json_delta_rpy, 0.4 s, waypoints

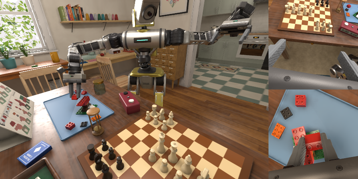R 479 -326 118, 40 3 -92, 8 -100 0, 31. L 266 434 352, 62 -50 -61, -65 -76 -4, 110. Base. Camera 986 155 428, -87 -23 -43, -23 97 -6

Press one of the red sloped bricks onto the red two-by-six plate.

{"right": {"position": {"x": -12.5, "y": 31.6, "z": -9.1}, "rotation": {"roll": 0.1, "pitch": 0.3, "yaw": 2.8}, "grip": 0.19}, "left": {"position": {"x": 0.0, "y": 0.0, "z": -0.1}}, "base": {"forward": -0.2, "left": 0.0, "turn_left": 0.0}}
